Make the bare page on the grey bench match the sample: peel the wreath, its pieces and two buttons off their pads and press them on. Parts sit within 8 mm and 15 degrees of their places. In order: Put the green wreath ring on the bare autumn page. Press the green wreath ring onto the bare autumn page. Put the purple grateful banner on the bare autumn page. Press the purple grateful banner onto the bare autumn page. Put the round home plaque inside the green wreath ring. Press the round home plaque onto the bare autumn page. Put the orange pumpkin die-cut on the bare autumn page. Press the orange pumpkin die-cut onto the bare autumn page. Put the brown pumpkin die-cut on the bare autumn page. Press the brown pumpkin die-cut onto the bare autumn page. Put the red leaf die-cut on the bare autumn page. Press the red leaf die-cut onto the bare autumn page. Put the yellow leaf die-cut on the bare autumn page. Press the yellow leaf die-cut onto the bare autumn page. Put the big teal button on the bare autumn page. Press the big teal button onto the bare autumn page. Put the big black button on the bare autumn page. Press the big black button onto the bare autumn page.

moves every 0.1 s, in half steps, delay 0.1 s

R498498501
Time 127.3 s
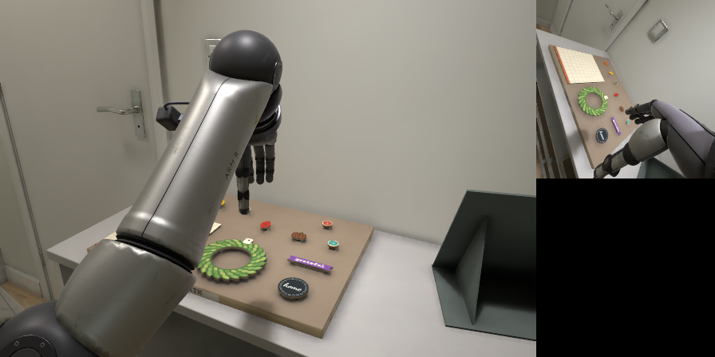C523 R494557373500600500509500600081t513490603i518589604m503590605r489590602e464557299

B503498497
B512494488
B525488475
B536481464
B544476455
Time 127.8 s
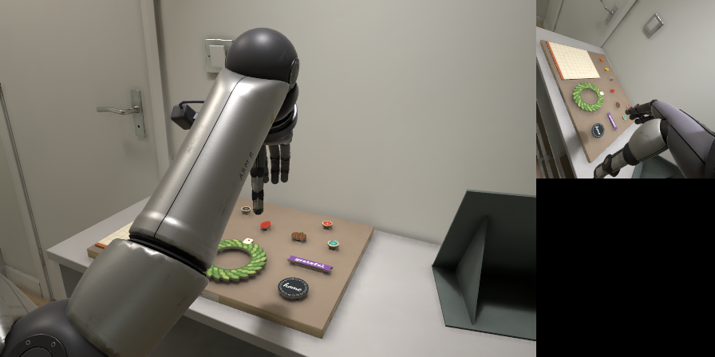C523 R501557372500600501514500599081t513490603i518589604m503590605r489590602e466557300

B550473449
B554471446
B554470445
B551472447
B545475453
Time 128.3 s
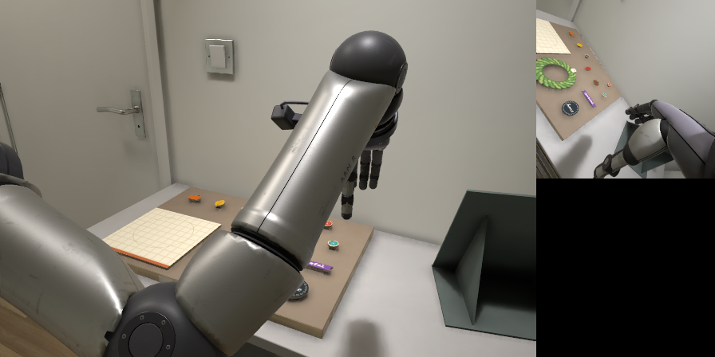C523 R532557368500600500533500594081t513490603i518589604m503590605r489590602e482557304

B538480462
R493496498 B528486472
B516492483
hold
hold
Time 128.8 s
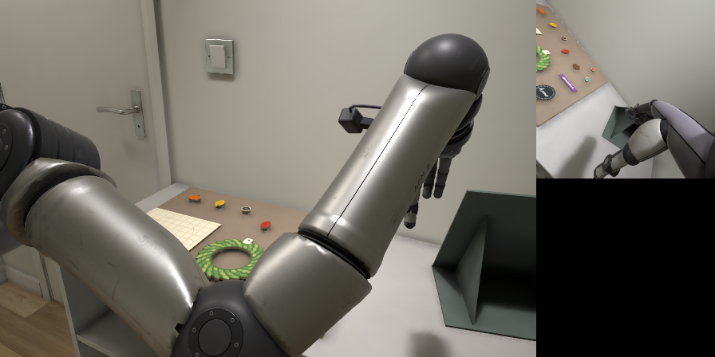C523 R548558364499600500544500590081t513490603i518589604m503590605r489590602e493557305

hold
hold
hold
hold
Rr500496501
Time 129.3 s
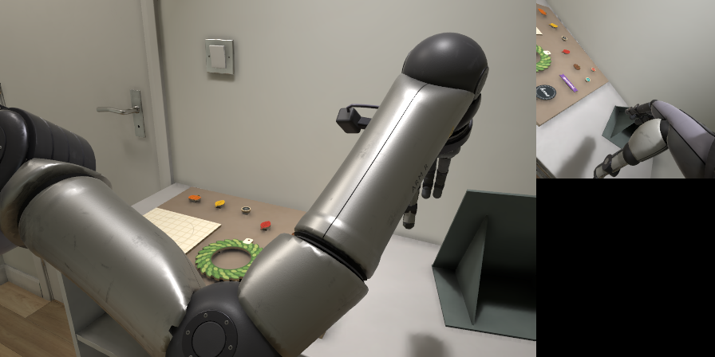C523 R548557363500600500544500590081t513490603i518589604m503590605r489590602e493557305

Ri501500500m501500500r500476499
Ri502500500r501449481
Rm502500500r502449459
Rr503469458
Rr502492470
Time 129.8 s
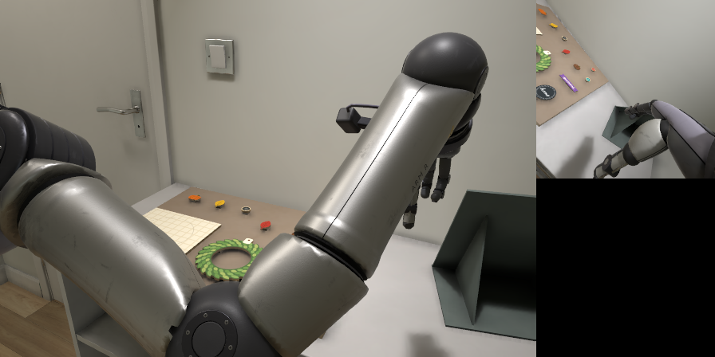C523 R547557363500600500544500590081t513490603i519589604m505590605r491536576e493557305

hold
Rr500500495
R492504507500496500500t500506501i500491501m500493500
R479516519500488500500t500512501i500485501m500488500
R460532533500478500500m500488500
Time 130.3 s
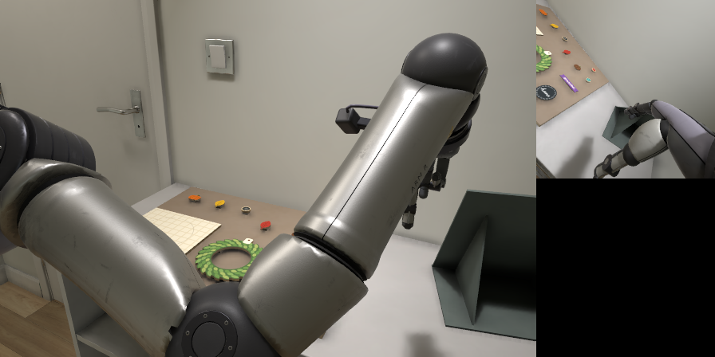C523 R547558363500600500542500591080t513492604i520584605m505586605r492534556e493558305

R445546546500468500500t500512500i500489500m500488500
R433554554500460500500t500512500i500496500m500488500
R429560560500456500500t500507500i500495500m500495500
R427562561500456500500t500506500i500496500m500495500
R427562561500456500500t500506500e494516502
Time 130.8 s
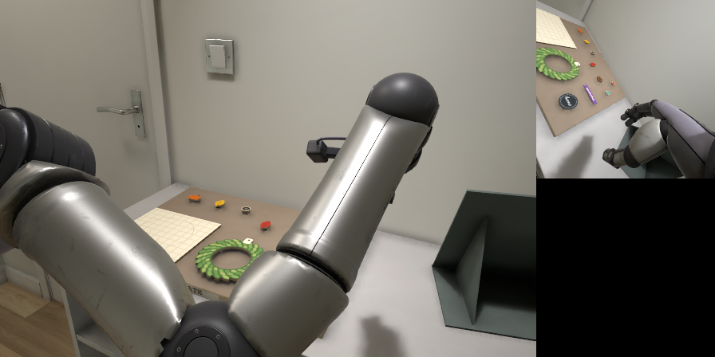C523 R535568374500600500518500598049t513509604i520570605m505570605r492534556e491561303

R427562561500456500500t500501500i500499500m500498500e497514505
R427560563500456500500t500507499i500496499m500496499r500500499e502508508
R427562563501456502500t500499500i500499500m500499500r500500499
R427560563503456501500r501500500
R427562561503456501500i500502500r500500501
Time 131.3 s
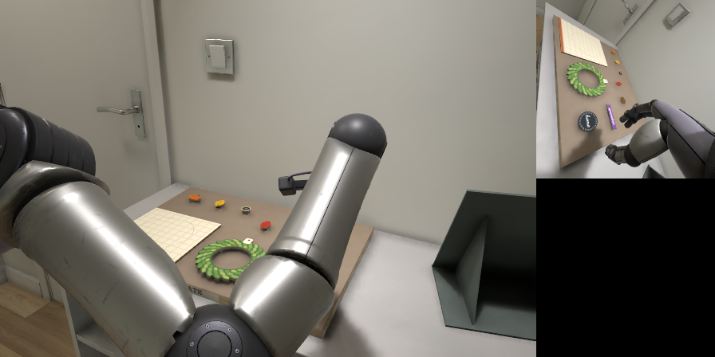C523 R519582387500600499485501599040t513514604i520566605m505567605r492534555e490563304

R427562561500456500500
R427562561500456500500e530474528
R427560561500456500500
R431558559502458499500
R435554554502460499500
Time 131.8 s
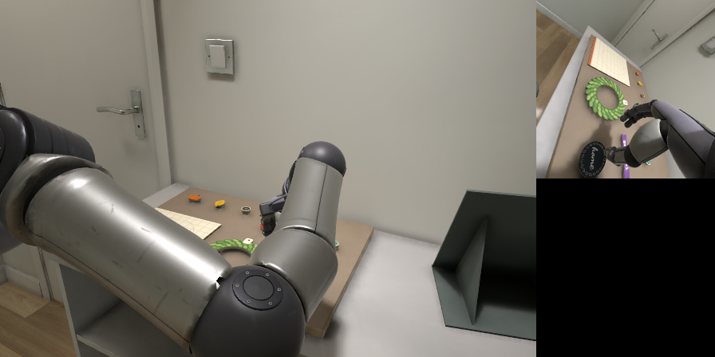C523 R504596400500600500453500588044t513511604i520568605m505567605r492534556e496557309

R442548548500464500500
R450542541500470500500e544358587
R459540536500474500500e531370599
R467532529500480500500
R479518521
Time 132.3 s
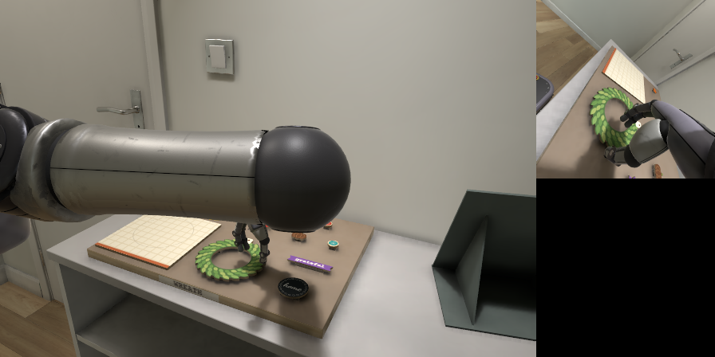C523 R493606409500600499433501574044t513511604i520568605m505567605r492534556e506533325

hold
hold
hold
hold
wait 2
R496498499
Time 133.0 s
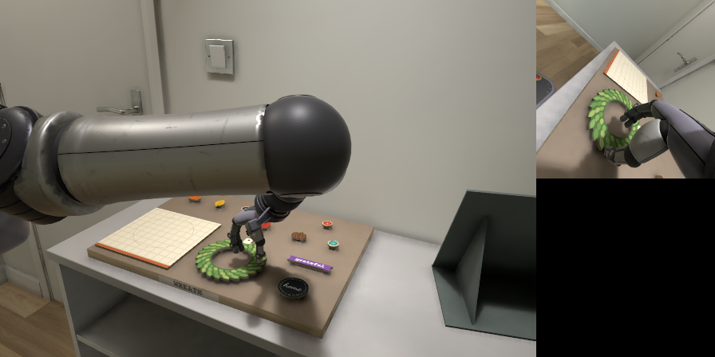C523 R491607411500600500430500572044t513511604i520568605m505567605r492534556e507528332

hold
hold
R498498501
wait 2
R499516498502500499500
R499534496
R499542496
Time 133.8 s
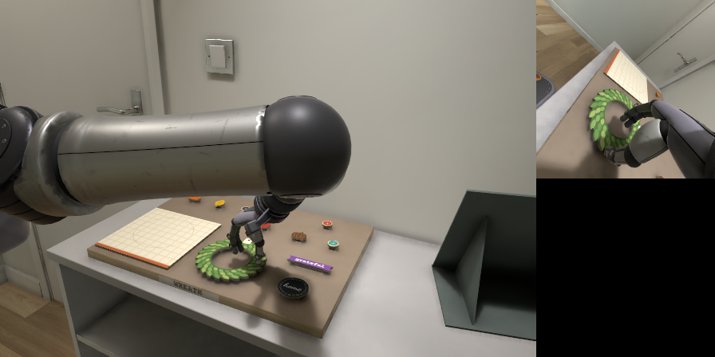C523 R491609411500600500430500572044t513511604i520568605m505567605r492534556e507528332

R497538499t500505500i500496500m500496500
R498526501i500495500m500495500
R498514501t500505500m500495500
Rt500504500i500495500m500495500
Rt500504500i500496500m500495500
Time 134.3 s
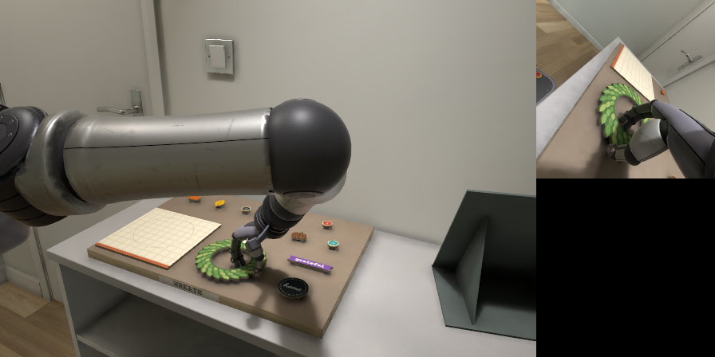C523 R491615411500600500430500572035t513516604i520563605m505562605r492534556e508530335

R498500501t500504500i500496500m500495500
Rt500504500i500496500m500495500
Rt500499500i500496500m500495500
Rm500499500
R498494501t500502499i500501500m500499499
R500484500t501510498i500499499m500496498r500500499
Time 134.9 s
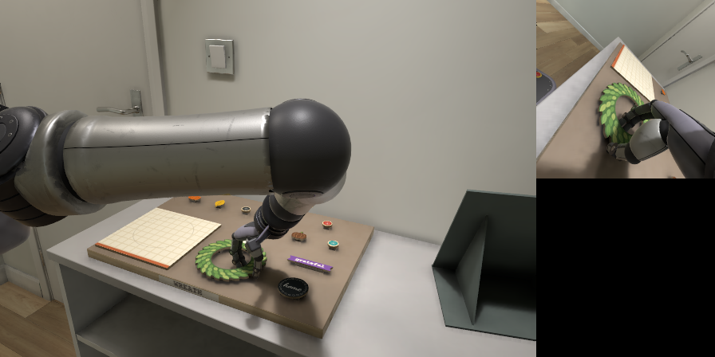C523 R491615411500600501430500572028t513517605i520558605m505557606r492534556e508530335

R493470504t501517496i500495499m500493497r500500497
R479456513t502520495i499491498m499490497
R455458531t501518495m499490496
R428470550r500500498
R405486565r500500498
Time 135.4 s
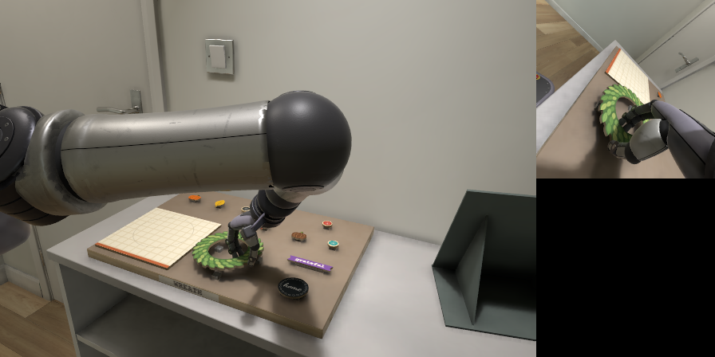C523 R488609413500600501430500572024t513520604i520558605m505556605r492534553e507527335

R393496573r500500498
R389500575501500502500
R387500575r500500498
R394502569
R405508563
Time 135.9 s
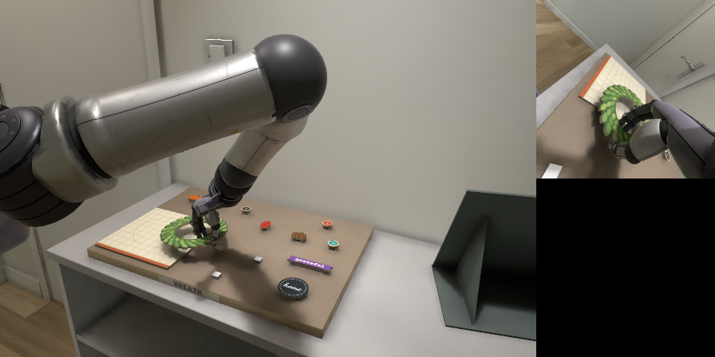C523 R467608428500600500430500572024t513520604i519558605m505556605r492534551e503516360

R420516552m500491497r500501498
R437520541
R458518528
R477512513
R491504505r500501499
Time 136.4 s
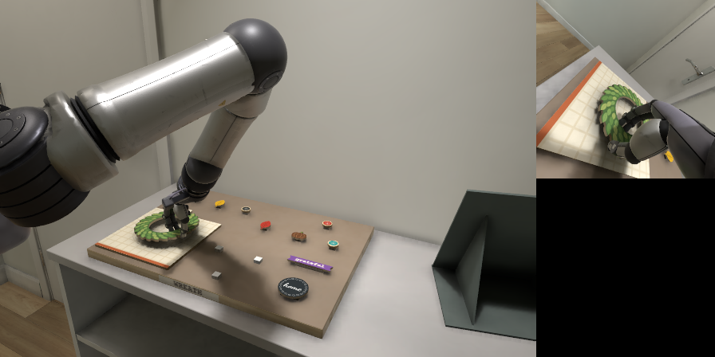C523 R451611439500600500430500572024t513520604i519558605m505556605r492535548e494514380

hold
hold
R497508499
R496518499t500513497i500493498m500493497
R496520499t500504499i500498499m500497499
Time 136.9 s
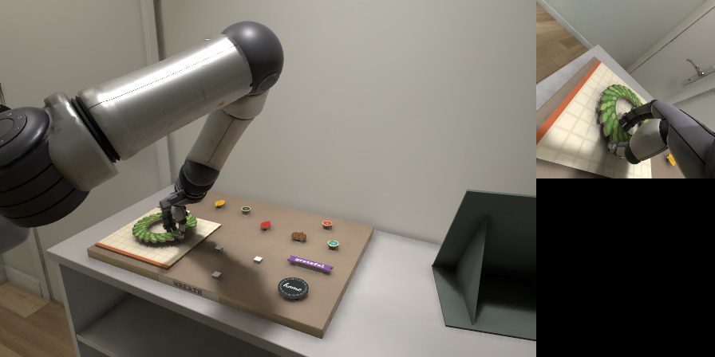C523 R450613440500600500430500572024t513520604i519558605m505557605r492536547e494514381

R498514501t500499500i500501500m500501500
Rt500498500i500503500m500502500
Rt500497500i500504500m500504500
R498500501497500499500t500497500i500504500m500504500
Ri500502500
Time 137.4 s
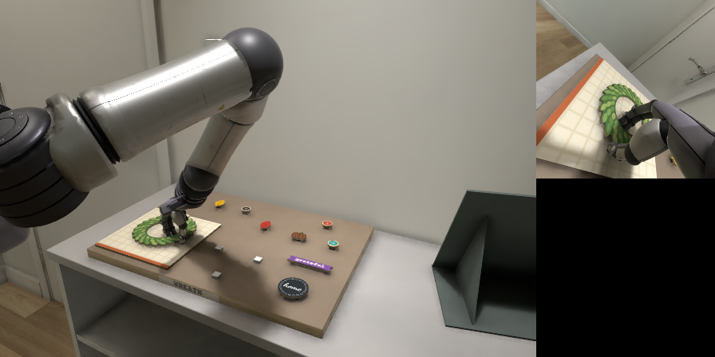C523 R450615440500600501430499572030t513518604i520561605m506559605r492536547e494516382

Rt500497500m500503500
R497500499500500500500t500499500
R497494499m500503501
R497486499t500501500
R504480492496500495500m500502500r500500501
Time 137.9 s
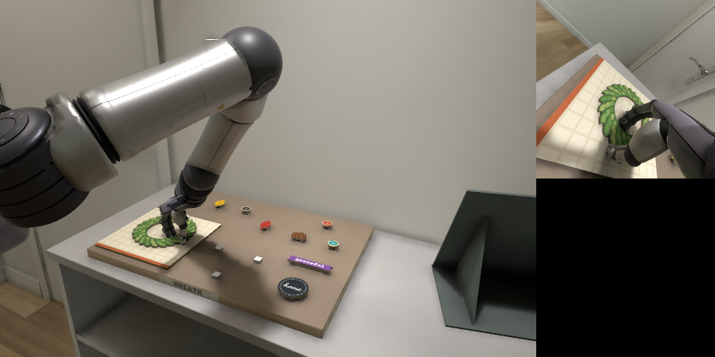C523 R450614440500600500430500572035t513515604i520562605m506562605r492536547e493516382

R518482478488500489500r500499504
R521490474485500486500i500501500
R517502480r500499505
R508510491r500499504
R501514497t500499500m500499500r500499504
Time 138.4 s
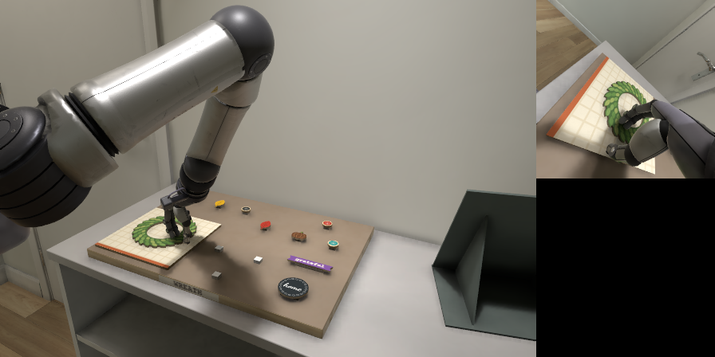C523 R453613436506600493431509572035t513516604i520563605m506564605r492535552e491510382

R498512501
hold
Ri500501501
hold
Rm499501501
Ri501503501m499502501
R501506497
